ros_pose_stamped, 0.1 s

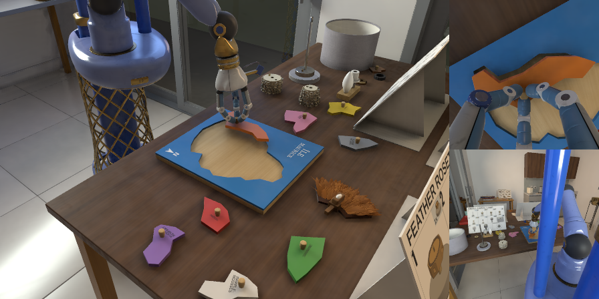R 576 218 65, 17 8 -98, 84 -53 10, 7, tips 0 -11 146, 10 6 146, -11 6 146. Base. Camera 1369 -220 602, -73 36 -58, 45 89 0
pose: {position: {x: 0.5762, y: 0.2177, z: 0.0654}, orientation: {x: 0.869, y: 0.484, z: 0.097, w: 0.006}}
gripper: {position: 0.0071}
thumb: {thumb_x: 0.0000, thumb_y: -0.0111, thumb_z: 0.1460}
index: {index_x: 0.0099, index_y: 0.0055, index_z: 0.1456}
middle: {middle_x: -0.0106, middle_y: 0.0062, middle_z: 0.1459}
base: {forward: 0.0000, left: 0.0000, turn_left: 0.000}

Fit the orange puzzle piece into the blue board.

pose: {position: {x: 0.5762, y: 0.2176, z: 0.0658}, orientation: {x: 0.870, y: 0.484, z: 0.097, w: 0.006}}
gripper: {position: 0.0000}
thumb: {thumb_x: 0.0000, thumb_y: -0.0010, thumb_z: 0.1407}
index: {index_x: -0.0031, index_y: 0.0005, index_z: 0.1386}
middle: {middle_x: 0.0030, middle_y: -0.0032, middle_z: 0.1370}
